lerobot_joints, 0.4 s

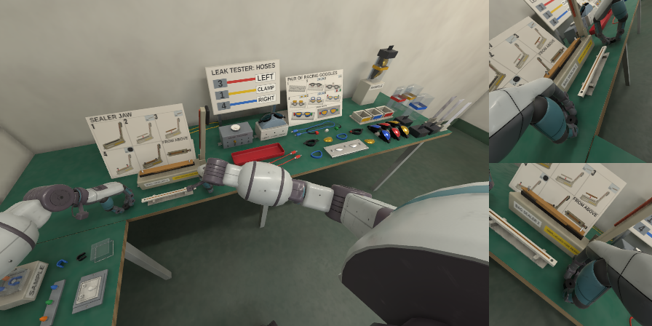R joints 47 36 -47 110 13 -77 55, 671 -132 21, 0 1 -100, 100 -7 0, 18, tips 21 36 153, 34 74 154, 9 74 154. L joints 74 48 -71 86 81 -44 -24, 756 219 26, 0 0 -100, -61 79 0, 18, tips 21 -38 153, 34 -77 155, 9 -76 155. Torso joints 492. Base. Camera 176 -40 707, 58 -34 -74, -50 -86 0
{"right_j1.pos": 47.1, "right_j2.pos": 35.6, "right_j3.pos": -47.1, "right_j4.pos": 109.8, "right_j5.pos": 13.3, "right_j6.pos": -77.1, "right_j7.pos": 55.4, "right_grip.pos": 15, "right_thumb_x.pos": 21.0, "right_thumb_y.pos": 35.7, "right_thumb_z.pos": 153.0, "right_index_x.pos": 33.9, "right_index_y.pos": 74.4, "right_index_z.pos": 154.4, "right_middle_x.pos": 8.6, "right_middle_y.pos": 74.2, "right_middle_z.pos": 154.0, "left_j1.pos": 74.1, "left_j2.pos": 48.5, "left_j3.pos": -71.1, "left_j4.pos": 85.9, "left_j5.pos": 80.9, "left_j6.pos": -43.7, "left_j7.pos": -23.8, "left_grip.pos": 15, "left_thumb_x.pos": 21.4, "left_thumb_y.pos": -38.1, "left_thumb_z.pos": 153.5, "left_index_x.pos": 33.6, "left_index_y.pos": -77.3, "left_index_z.pos": 154.9, "left_middle_x.pos": 9.1, "left_middle_y.pos": -76.2, "left_middle_z.pos": 154.5, "t1.pos": 492.1, "forward.pos": 0.0, "left.pos": 0.0, "turn_left.pos": 0.0}

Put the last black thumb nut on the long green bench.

{"right_j1.pos": 47.1, "right_j2.pos": 35.6, "right_j3.pos": -47.1, "right_j4.pos": 109.7, "right_j5.pos": 13.3, "right_j6.pos": -77.0, "right_j7.pos": 55.4, "right_grip.pos": 3, "right_thumb_x.pos": 22.1, "right_thumb_y.pos": 45.0, "right_thumb_z.pos": 150.9, "right_index_x.pos": 32.9, "right_index_y.pos": 69.3, "right_index_z.pos": 152.8, "right_middle_x.pos": 9.2, "right_middle_y.pos": 71.2, "right_middle_z.pos": 153.1, "left_j1.pos": 73.8, "left_j2.pos": 48.3, "left_j3.pos": -71.1, "left_j4.pos": 85.6, "left_j5.pos": 80.7, "left_j6.pos": -43.4, "left_j7.pos": -23.9, "left_grip.pos": 3, "left_thumb_x.pos": 22.8, "left_thumb_y.pos": -47.7, "left_thumb_z.pos": 151.2, "left_index_x.pos": 32.5, "left_index_y.pos": -71.0, "left_index_z.pos": 153.0, "left_middle_x.pos": 8.9, "left_middle_y.pos": -73.2, "left_middle_z.pos": 153.3, "t1.pos": 492.2, "forward.pos": 0.0, "left.pos": 0.0, "turn_left.pos": 0.0}
